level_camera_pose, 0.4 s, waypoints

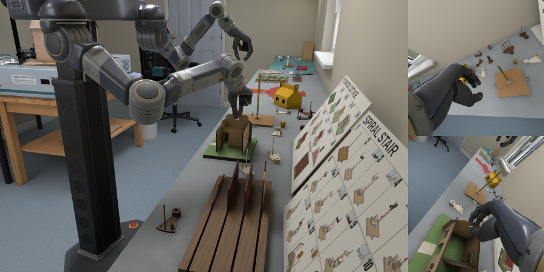R 124 322 1109, 10 99 11, 35 -14 93, 7, tips 14 34 124, 29 56 124, 7 57 126, -10 41 59, -21 38 54. L 175 157 1462, 2 100 -2, -100 1 -8, 18, tips 15 -30 125, 23 -63 125, 6 -63 125, -10 -40 66, -21 -39 60. Base. Camera 438, 0 35 94, 100 0 0
R531581527510599511535486593007t500500500i500500500m500500500r500500500l500500500 L544539615502600498400501492018t500500500i500500500m500500500r500500500l500500500 B500500500

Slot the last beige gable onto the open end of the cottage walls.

R531578527510599511536486592018t501496500i496507501m500507500r500500505l500501505
